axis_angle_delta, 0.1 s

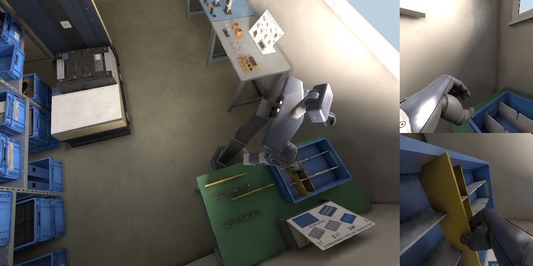R 405 -70 939, 43 -37 -82, 52 85 -11, 0, tips 14 38 125, 20 55 126, 4 53 124, -13 48 121, -28 50 110. L 468 366 1143, 59 -41 -69, -79 -44 -41, 25, tips 15 -27 124, 21 -67 125, 4 -67 125, -12 -67 122, -28 -70 109. Base. Camera -294 -703 2326, -11 38 -92, 89 45 8

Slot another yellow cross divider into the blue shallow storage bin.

right position: 0.0 0.0 -0.5; gripper: 0.0; thumb: -0.1 1.7 -0.6; index: -0.1 -1.2 -0.4; middle: 0.0 -0.1 -0.1; ring: 0.1 -0.3 -0.2
left position: 0.0 0.0 0.0
